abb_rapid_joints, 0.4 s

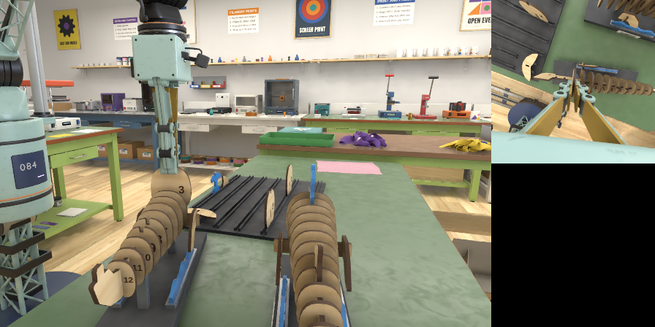R joints 18 46 88 0 45 -34, 854 -272 217, 0 0 -100, 26 -96 0, 4. Torso joints 150. Camera 1202 -857 363, -29 93 -22, 95 30 0
MoveAbsJ [18.3,46.4,88.2,0.0,45.4,-33.6], vmax, fine, tool0;
g_MoveTo 4.4;
Set_torso [150.1];

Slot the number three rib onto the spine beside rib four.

MoveAbsJ [18.3,47.0,88.3,-0.1,44.8,-33.5], vmax, fine, tool0;
g_MoveTo 0.0;
